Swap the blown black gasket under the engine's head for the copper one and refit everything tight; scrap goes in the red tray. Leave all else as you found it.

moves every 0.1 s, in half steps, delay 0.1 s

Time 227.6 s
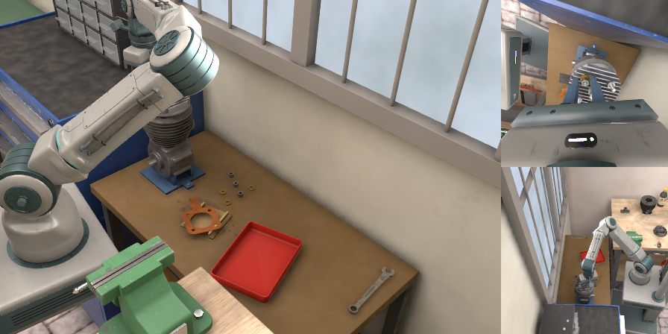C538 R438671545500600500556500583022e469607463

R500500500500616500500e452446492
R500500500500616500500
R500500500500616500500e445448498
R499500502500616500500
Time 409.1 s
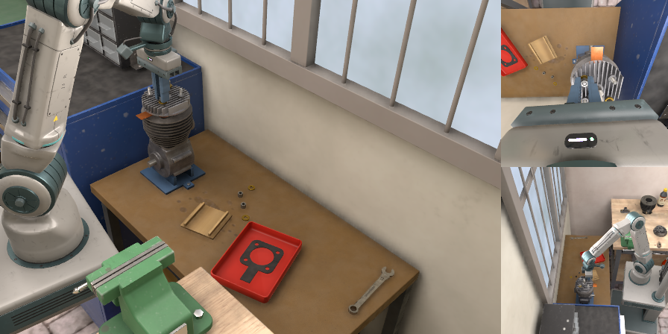C538 R447670535500600500428500569012e426575458

hold
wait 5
R498500499500546500500
R498500499500592500500
R500500500498616499500
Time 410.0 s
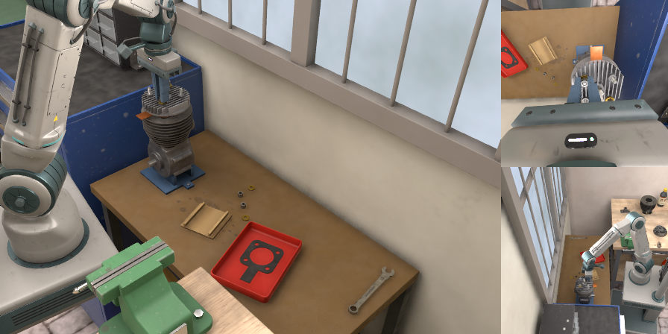C538 R447670535500600500435500576012e425574458

R500500500497618501500
R500500500499620502500
R500500500500618500500
R500500500497618501500
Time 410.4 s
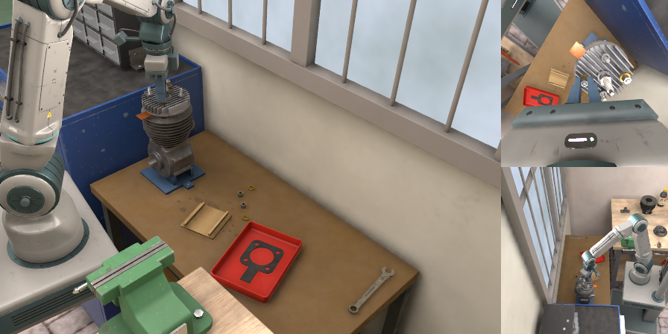C538 R447670535500600500501500600012e419573461

R500500500497618501500
R500500500497618501500
R500500500499618502500
R500500500499618502500
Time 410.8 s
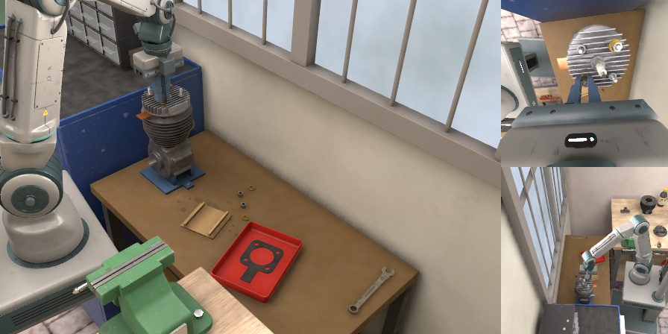C538 R447670535500600500581500558012e416572462

R498500499497618501500
R498500499497618501500
R498500499499618502500
R498500499499618502500
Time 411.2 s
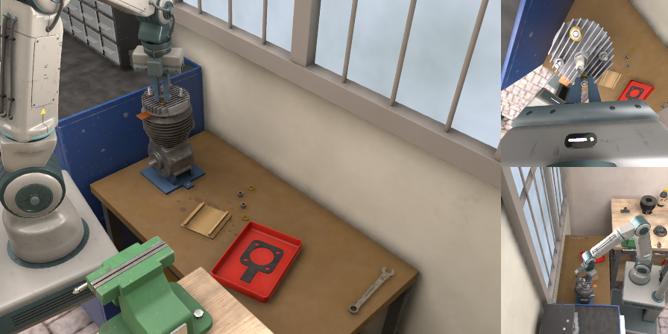C538 R447670535500600500598500479012e413572463

R498500499499618502500
R498500499499618502500
R498500499499618502500
R498500499499618502500
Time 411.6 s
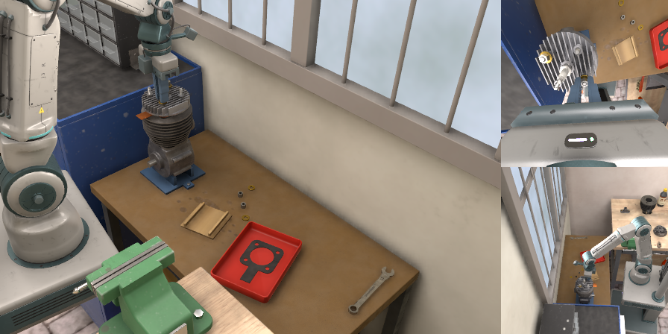C538 R447670535501600500550500414012e412572464

R498500499499618502500
R500500500499618502500
R499500502501618503500
R499500502501618503500
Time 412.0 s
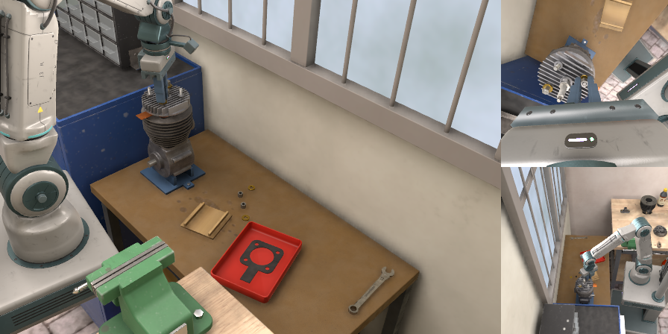C538 R447671535501600500480500402012e411572465

R499500502501618503500
R499500502499618502500
R499500502499610502510
R499500502499572502500
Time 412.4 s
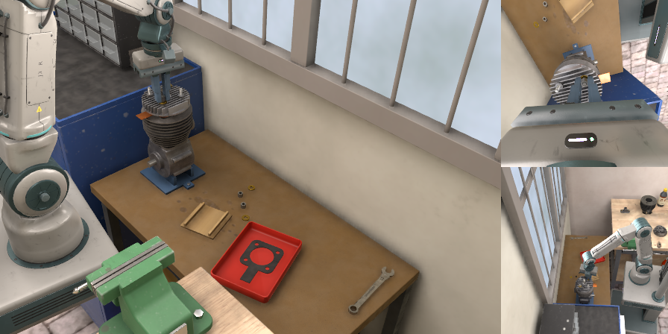C538 R447671535501600500409500458012e410572466

hold
hold
R501500498502494501500
R501500498502458501500
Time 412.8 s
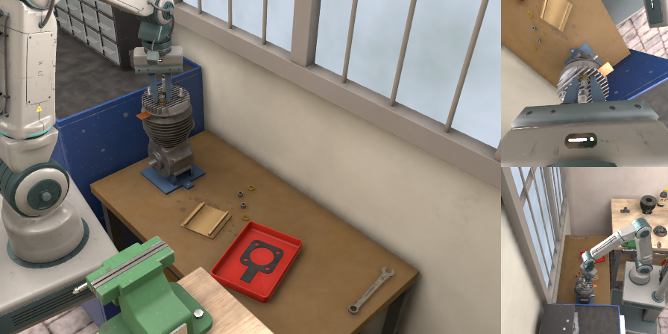C538 R447671535500600499401500488022e410572466

R501500498500418500500e508500495
R500500500501394498500
R500500500501390498500
R498500499500390500500
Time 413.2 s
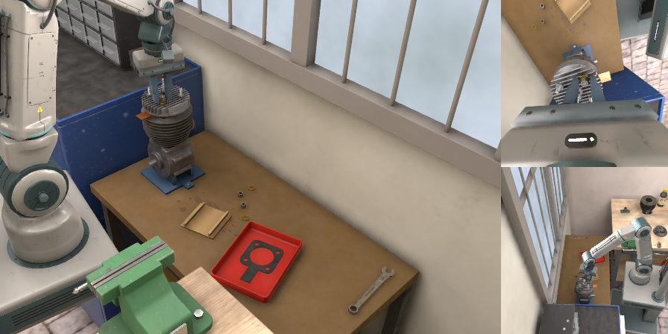C538 R447671535500600500417500444022e411572465

R500500500500390500500
R502500501502390501500
R500498500502390501500
R498500499500390500500
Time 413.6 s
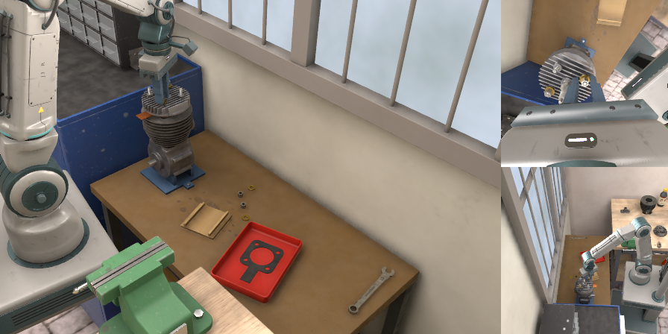C538 R447671535500600500470500404022e412572465

R500500500500390500500
R500500500500390500500
R501500498502390501500
R500500500503390499500
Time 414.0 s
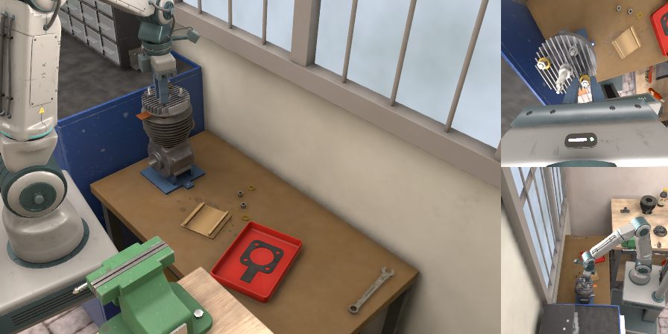C538 R447671535500600500554500416022e413572465

R500500500501390498500e511500494
R500500500501390498500
R501500498500390500500
R500500500500390500500
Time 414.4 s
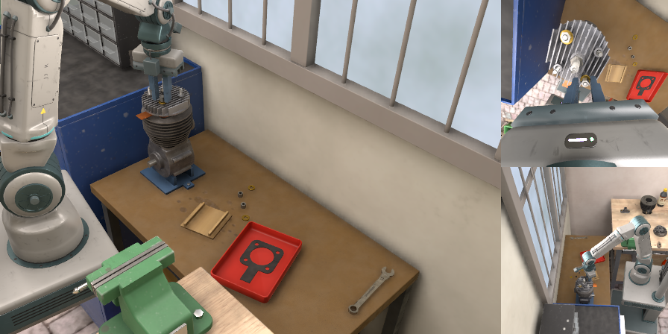C538 R447671535500600500598500478022e414572463

R500500500500390500500
R500500500500390500500
R501500498502390501500
R500500500502390501500
